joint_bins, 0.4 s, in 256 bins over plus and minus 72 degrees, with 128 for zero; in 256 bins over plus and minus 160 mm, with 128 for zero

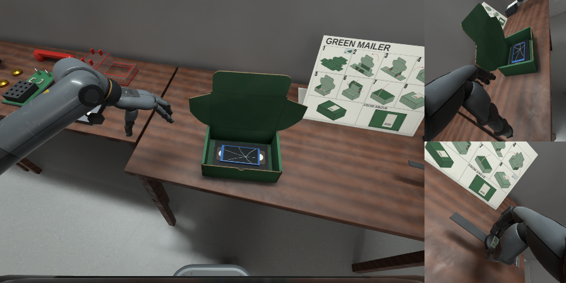R joints 73 107 -135 82 33 13 82, 410 -702 95, 0 -1 -100, 95 -31 0, 36, tips 16 16 124, 25 67 125, 6 70 125, -14 61 121. L joints 23 63 -26 121 78 -64 -16, 520 184 167, 1 0 -100, -49 87 -1, 96, tips 17 15 121, 29 -109 122, 6 -109 124, -18 -109 120. Torso joints 674. Base. Head 0 54. Camera 122 1 638, 58 0 -81, 0 -100 0

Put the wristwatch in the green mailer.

129 130 128 129 123 128 131 55 128 126 128 128 129 128 128 128 128 128 128 128 128 128 128 128 128 128 128 255 128 128 128 128 128 128 128 128 128 128 128 128 128 128 128 128 128 128
